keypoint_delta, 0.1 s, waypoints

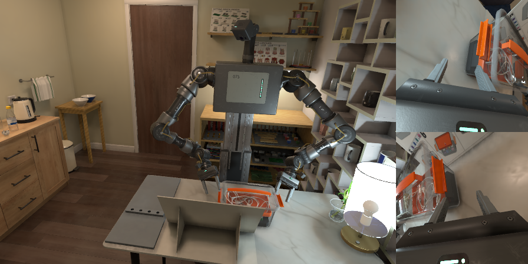R 106 749 1084, 28 68 -68, -88 47 10, 65. L 470 749 1039, -43 68 -60, -88 -47 11, 65. Base. Camera 838, 1 36 93, 100 -3 0

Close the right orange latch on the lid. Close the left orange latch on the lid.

R504505495499500499500501502 L496505496501501500501500499 B500500500
